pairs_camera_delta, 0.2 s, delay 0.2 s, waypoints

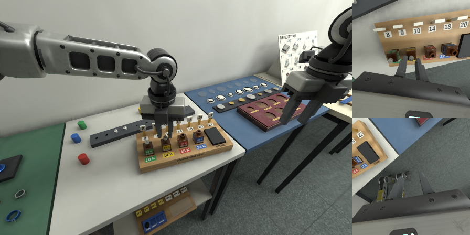R 308 4 372, 0 78 63, 100 -3 3, 40. L -35 50 440, 0 78 63, 100 4 -4, 21. Base. Camera 1240, 0 -78 -63

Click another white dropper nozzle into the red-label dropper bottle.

R: position x=-1 y=+0 z=+0 | L: position x=-3 y=-11 z=-7 rotation rx=+0.4 ry=+0.0 rz=+0.0 | base forward=+0 left=+0 turn_left=+0.0
